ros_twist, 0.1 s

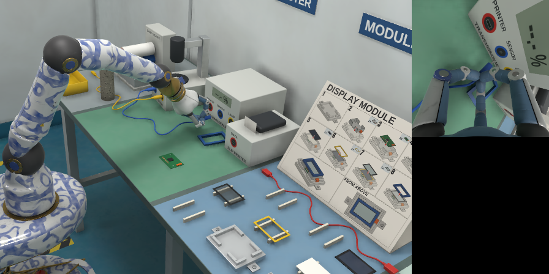R 636 -10 46, 66 3 -75, 42 -84 34, 2, tips 0 -10 133, 6 3 131, -9 6 133. Base. Camera -131 -1221 847, 47 72 -52, 86 -51 6

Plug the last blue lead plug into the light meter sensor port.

twist: {linear: {x: 0.032, y: 0.008, z: -0.002}, angular: {x: 0.00, y: 0.00, z: 0.00}}
gripper: {position: 0.000}
thumb: {thumb_x: 0.000, thumb_y: 0.000, thumb_z: 0.000}
index: {index_x: 0.000, index_y: 0.000, index_z: 0.000}
middle: {middle_x: 0.000, middle_y: 0.000, middle_z: 0.000}
cmd_vel: {linear: {x: 0.000, y: 0.000}, angular: {z: 0.00}}
